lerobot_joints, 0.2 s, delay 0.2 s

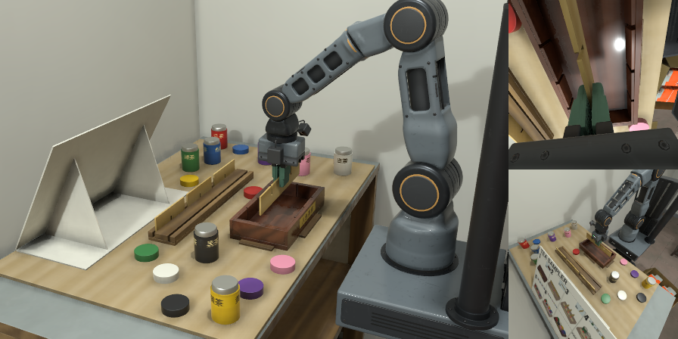R joints 8 4 127 -3 48 -96, 394 -53 917, 1 -4 -100, -100 0 -2, 3. Torso joints 422. Base. Camera -64 1099 1444, 39 -84 -38, -91 -41 0
{"j1.pos": 7.9, "j2.pos": 3.6, "j3.pos": 126.9, "j4.pos": -2.7, "j5.pos": 48.4, "j6.pos": -95.9, "grip.pos": 4, "t1.pos": 421.6, "forward.pos": 0.0, "left.pos": 0.0, "turn_left.pos": 0.0}

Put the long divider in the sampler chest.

{"j1.pos": 7.6, "j2.pos": 5.0, "j3.pos": 126.9, "j4.pos": -3.4, "j5.pos": 47.8, "j6.pos": -95.2, "grip.pos": 0, "t1.pos": 421.6, "forward.pos": 0.1, "left.pos": 0.0, "turn_left.pos": 0.0}
